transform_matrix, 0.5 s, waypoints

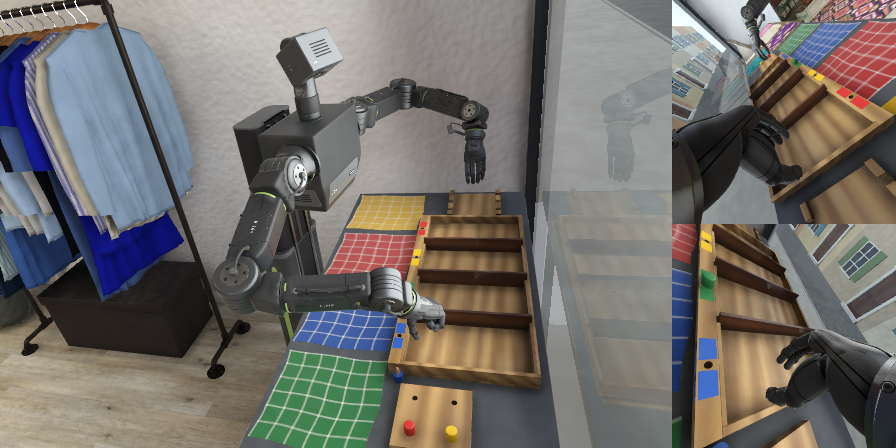R 439 -325 99, -1 1 -100, 57 82 0, 34, tips 13 16 104, 20 62 105, 5 63 105, -8 34 55, -18 33 50. L 413 308 172, 0 0 -100, -17 99 0, 39, tips 12 -14 104, 18 -65 105, 3 -65 105, -10 -66 102, -23 -67 92. Base. Camera 692 -1072 844, -43 75 -49, 90 42 -15
right matrix: -0.818 0.575 -0.005 0.439 0.575 0.818 0.010 -0.325 0.010 0.005 -1.000 0.099; gripper: 0.034; thumb: 0.013 0.016 0.104; index: 0.020 0.062 0.105; middle: 0.005 0.063 0.105; ring: -0.008 0.034 0.055; little: -0.018 0.033 0.050
left matrix: -0.986 -0.165 0.003 0.413 -0.165 0.986 0.001 0.308 -0.003 0.000 -1.000 0.172; gripper: 0.039; thumb: 0.012 -0.014 0.104; index: 0.018 -0.065 0.105; middle: 0.003 -0.065 0.105; ring: -0.010 -0.066 0.102; little: -0.023 -0.067 0.092
base: 0.000 0.000 0.000

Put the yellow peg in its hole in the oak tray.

right matrix: -0.567 0.824 0.003 0.532 0.824 0.567 0.001 -0.500 -0.001 0.003 -1.000 0.081; thumb: 0.012 0.016 0.104; middle: 0.005 0.062 0.105; ring: -0.009 0.034 0.055
left matrix: -0.986 -0.165 0.003 0.413 -0.165 0.986 0.001 0.308 -0.003 0.001 -1.000 0.172; index: 0.018 -0.066 0.105; ring: -0.010 -0.065 0.102; little: -0.023 -0.068 0.092
